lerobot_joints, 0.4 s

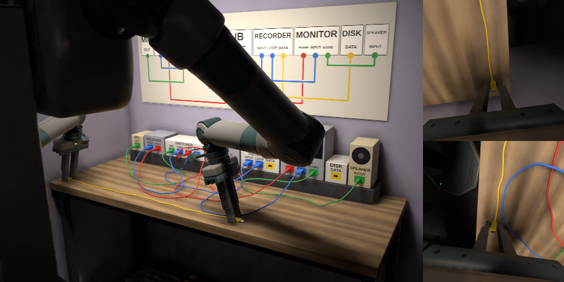R joints 48 15 -87 97 43 -102 159, 473 -61 15, 6 -27 -96, 98 21 0, 22. L joints -10 27 30 100 14 -100 77, 324 662 15, -6 27 -96, -98 -20 0, 25. Torso joints 923. Base. Camera -337 -777 515, 69 68 -24, 70 -72 -3
{"right_j1.pos": 47.6, "right_j2.pos": 15.2, "right_j3.pos": -86.8, "right_j4.pos": 96.9, "right_j5.pos": 42.6, "right_j6.pos": -101.7, "right_j7.pos": 159.2, "right_grip.pos": 17, "left_j1.pos": -10.3, "left_j2.pos": 27.5, "left_j3.pos": 30.4, "left_j4.pos": 99.9, "left_j5.pos": 13.8, "left_j6.pos": -99.6, "left_j7.pos": 76.5, "left_grip.pos": 19, "t1.pos": 923.3, "forward.pos": 0.0, "left.pos": 0.0, "turn_left.pos": 0.0}

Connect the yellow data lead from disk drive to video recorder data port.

{"right_j1.pos": 47.6, "right_j2.pos": 15.4, "right_j3.pos": -86.8, "right_j4.pos": 97.5, "right_j5.pos": 42.3, "right_j6.pos": -101.8, "right_j7.pos": 159.5, "right_grip.pos": 0, "left_j1.pos": -10.5, "left_j2.pos": 27.3, "left_j3.pos": 30.6, "left_j4.pos": 100.4, "left_j5.pos": 13.8, "left_j6.pos": -99.5, "left_j7.pos": 76.6, "left_grip.pos": 0, "t1.pos": 923.2, "forward.pos": 0.0, "left.pos": 0.0, "turn_left.pos": 0.0}
